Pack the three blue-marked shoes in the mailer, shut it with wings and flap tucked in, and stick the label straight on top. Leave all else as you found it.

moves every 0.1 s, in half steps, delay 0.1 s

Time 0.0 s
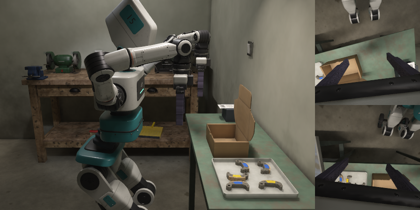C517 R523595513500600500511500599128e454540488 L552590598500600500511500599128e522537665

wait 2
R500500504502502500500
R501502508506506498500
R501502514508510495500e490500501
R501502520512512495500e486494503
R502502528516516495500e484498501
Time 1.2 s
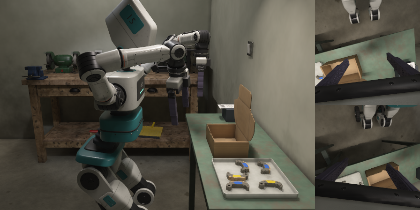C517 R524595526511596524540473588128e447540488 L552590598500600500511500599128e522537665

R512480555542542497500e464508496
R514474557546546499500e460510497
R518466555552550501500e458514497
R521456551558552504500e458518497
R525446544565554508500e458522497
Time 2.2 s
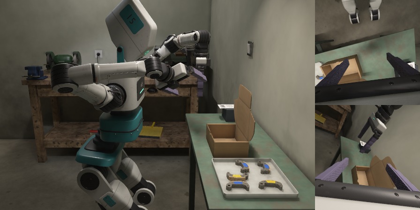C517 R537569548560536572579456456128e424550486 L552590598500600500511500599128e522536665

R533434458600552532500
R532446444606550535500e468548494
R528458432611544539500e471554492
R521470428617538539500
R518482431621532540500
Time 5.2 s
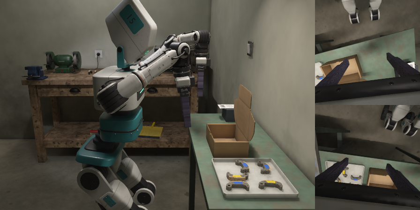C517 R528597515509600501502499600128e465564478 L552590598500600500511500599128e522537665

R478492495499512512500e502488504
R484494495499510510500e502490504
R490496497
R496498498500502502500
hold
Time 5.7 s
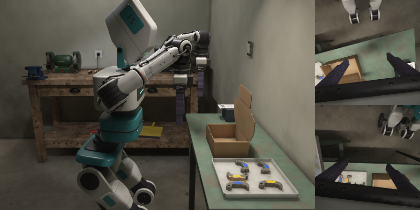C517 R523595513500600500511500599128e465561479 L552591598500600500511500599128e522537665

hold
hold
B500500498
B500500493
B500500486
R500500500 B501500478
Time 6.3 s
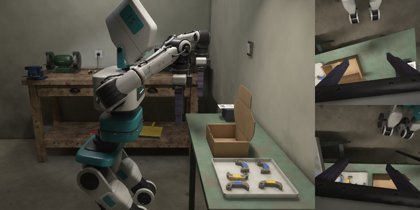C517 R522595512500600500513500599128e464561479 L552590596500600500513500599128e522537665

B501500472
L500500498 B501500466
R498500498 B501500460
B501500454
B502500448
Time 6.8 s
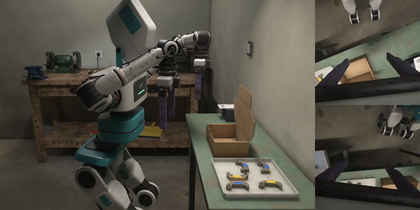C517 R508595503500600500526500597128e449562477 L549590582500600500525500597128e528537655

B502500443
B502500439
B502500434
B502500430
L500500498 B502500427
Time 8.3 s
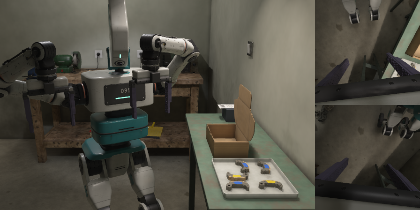C517 R405595489501600500590500543128e348562517 L492590510500600500590500544128e534537574

B502500426
B502500429
B502500433
B502499437
B502499442
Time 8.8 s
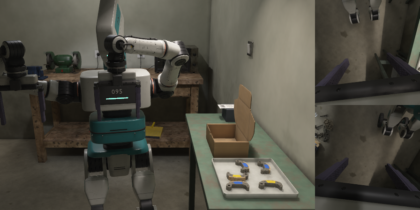C517 R374595504501600500599500517128e326562547 L463590500500600500598500517128e521537550

B501500447
R502500500 B501500452
L502500502 B501500458
R500500498 B501500464
B501500470
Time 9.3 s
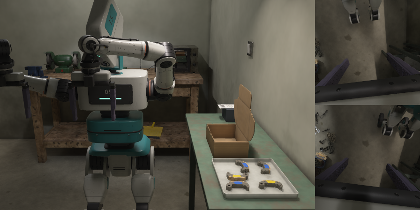C517 R356595519500600500600500498128e316562571 L442591498500600500600500498128e508537535

B501500477
R502500500 B500500483
R502500498 L502500500 B500500490
B501500497
L502500498 B508500508
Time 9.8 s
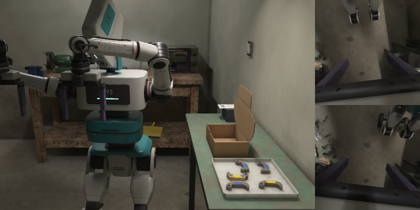C517 R350595525500600500600500491128e314562582 L435590498500600500600500491128e502537530

B520501521
R502502496 B534501534
R504502494 B545502545
L502502498 B553502554
B558503559
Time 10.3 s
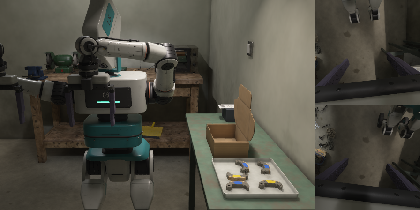C517 R360595497500600500600500503128e317561555 L448590481500600500600500503128e509537522

B560503562
B560504561
L502500500 B556503557
B548502549
B538502540
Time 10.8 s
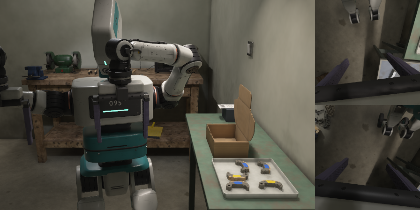C517 R389595447500600500597500526128e334561493 L478591452500600500596500526128e528537506

L496498504 B527501528
B514500515
R496498502 L496498502 B503500506
B499500507
B499500515
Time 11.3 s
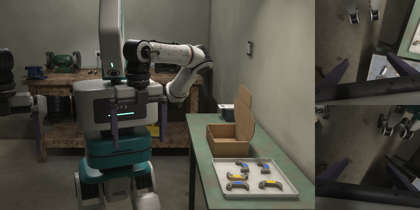C517 R400595434500600500594500533128e344561470 L489590445500600500594500534128e537537501

B499500524
B500500532
R500500502 B500500540
B500500547
R502500500 L502500500 B499500554
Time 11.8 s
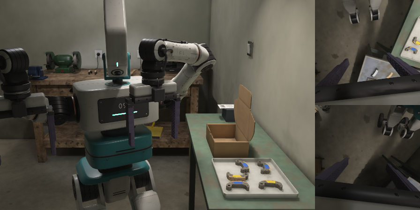C517 R414595429500600500590500544128e353561460 L501590450500600500590500545128e541537511

R502500500 B499500559
B498500564
B498500569
L500500502 B498500573
B499500576
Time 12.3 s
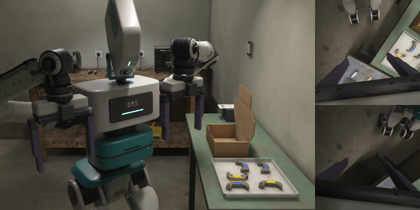C517 R445595424500600500576500565128e376561440 L524590466500600500576500565128e547537533

R502500500 B499500578
B498500580
B498500580
B498499580
B498499578
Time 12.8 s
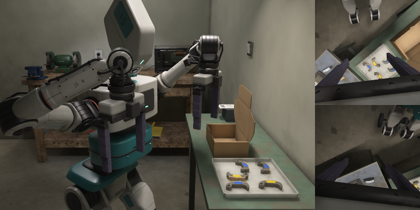C517 R484595428500600500553500585128e413561422 L546590492500600500552500585128e548537563

B498500576
B499500573
B499500570
B498500565
B498500560
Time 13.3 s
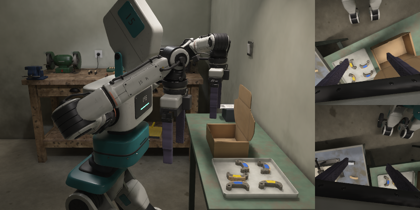C517 R517595442500600500526500596128e451561416 L558590521500600500526500597128e539537590

B499500554
R498500498 B499500548
B499500540
B499500533
L500500498 B500500525
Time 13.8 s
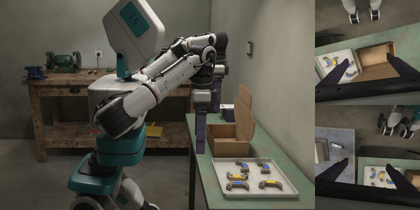C517 R535595456500600500508500600128e477561419 L561590542500600500507500600128e529537607

B500500517
R500500498 L500500498 B500500509
R498500498
L500500498
hold
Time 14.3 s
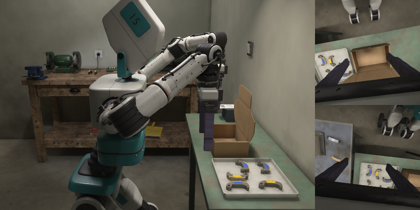C517 R539595460500600500503500600128e485561421 L561590547500600500503500600128e525537611

hold
hold
R508510503500494500460 L501506510500500500462
R520524507500488500460 L502516526500502500500
R537544512500478500460 L505532550498504498500
R551564517500468500500 L506544568496506496500
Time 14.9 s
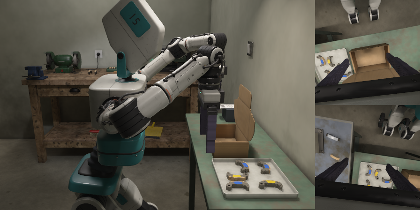C517 R541597460500600500499500600128e486562421 L561592549500600500504500600116e526537614

R565578520500460500460 L507554586496506498500e496520594
R572584521500456498460 L508560596498506498500e488526599
R568582522500458498460 L508562600498508498500e484534599
R559572518500464498460 L508558600496508498500e478538596
R543550513500474498477 L509540606496508496500e468538594
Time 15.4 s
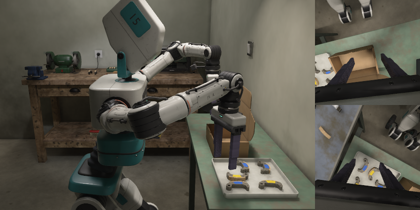C517 R558618466499600500462499593069e497565425 L563607573503600496510503599090e524544640

R524530506500484498500 L507520612498508496500e460536589
R512512503 L507492612498508498500e453528577
L509470608496508498500e450520565
R500500500 L508464598496508498500e455516551
L505466584498506498500
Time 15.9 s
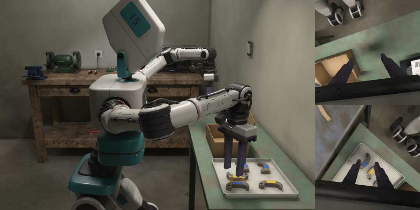C517 R565626468499600500450500587046e502567427 L566610603506599491518508598090e512553664

L506476558500504498500
L504484534
L501492516
hold
hold
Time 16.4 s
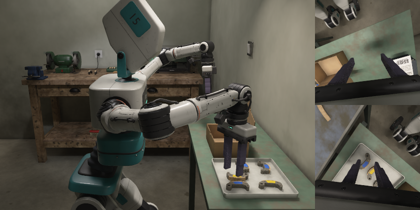C517 R565626468500600500450500587046e502567427 L567604617507599489522509597090e506556671

hold
L500500500
hold
R500508500
R500518500
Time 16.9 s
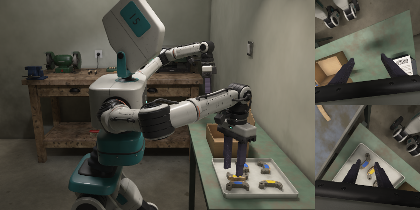C517 R565626468500600500450500587046e502567427 L567604618507599490522509597090e506556670

R500534500
R500544502
R500542502
R498536500
R500528498
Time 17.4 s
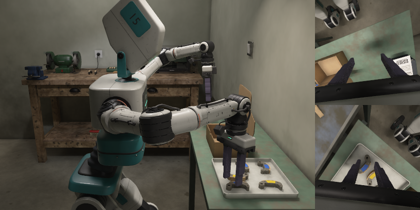C517 R565636468500600500450500587046e502570427 L567604617507599490521509597090e506556670

R500522500e500500500
hold
hold
R500500500
R500502500500500500460
R500502500500500500460
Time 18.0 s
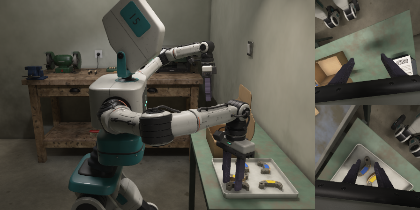C517 R565640468500600500450500587046e502571426 L567604617507599490522509597090e506556670

R500500500500500500460
R500500500500500500460
R500500500500500500476
hold
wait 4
R500486500
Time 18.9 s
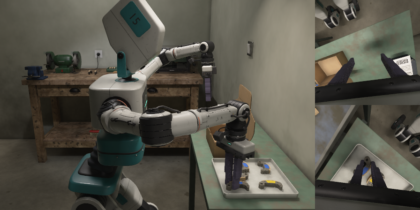C517 R565640468500600500450500587023e502571426 L567604617507599490522509597090e506556670

R500470502
R503442510
R508424524
R516430557
R524448591e552460555
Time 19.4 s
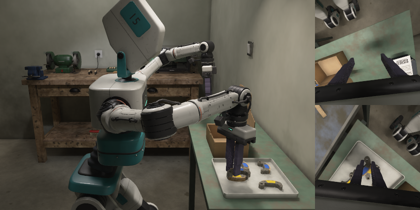C517 R566627472500600500450500587023e503567428 L567604617507599490522509597090e506556670

R527464608e558462566
R527472612e559470572
R525480613e555476577
R522486617e551480581
R516490617e545486581
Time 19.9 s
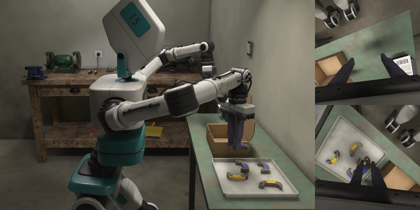C517 R573618502499600499450500587023e519558447 L567604617507599490522509597090e506556670

R510494618e539488584
R504498618e534492586
R500502618e530496590
R498504618e524500595
R497504616e518502597
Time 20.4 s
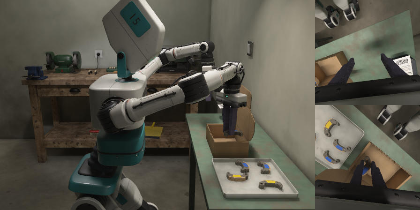C517 R574618536499600499450500587023e530555472 L567604617507599490521509597090e506556670

R497504606e510504592
R498504592e505506582
R498502564e502506558
R500500538e498502534
R501500516
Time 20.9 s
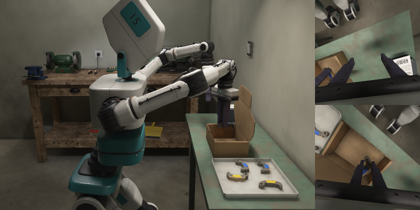C517 R574619560500600500450500587023e533557497 L567604618507599490521509597090e506556670

hold
hold
hold
R500512500
R502528500
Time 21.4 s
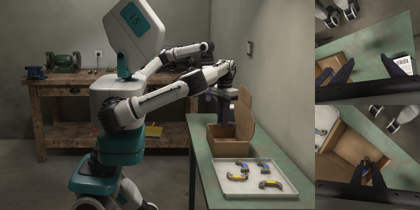C517 R574619561500600500450500587023e533557498 L567604617507599490522509597090e506556670

R502552500500502500500
R502568500
R502564500
R502552500e506520496
R500538500500502500500e502510498
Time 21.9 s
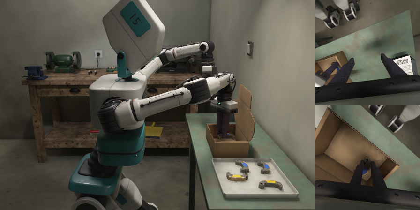C517 R574635561500600500451500587023e536564497 L567604617507599490521509597090e506556670

R500526500500502500511
R500514500
hold
R500500500
hold
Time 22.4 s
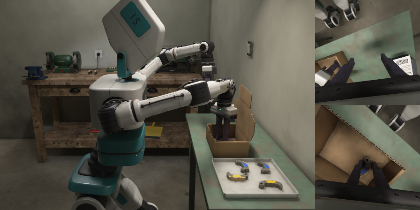C517 R574640561500600500452500588034e536566497 L567604617507599490521509597090e506556670

hold
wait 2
R500486500
R500468500
R500440500
R500420494500498500509
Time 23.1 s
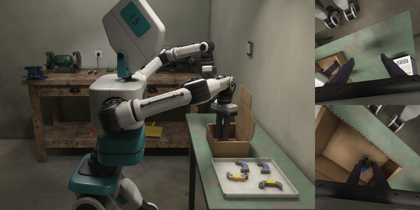C517 R574635561500600500452500588034e536565497 L567604617507599490522509597090e506556670

R496412470500492500500e486456477
R494422440500482500500e485456447
R490452410500474500500e487474415
R489484388500468500500e487492395
R488498381500466502500e483502391
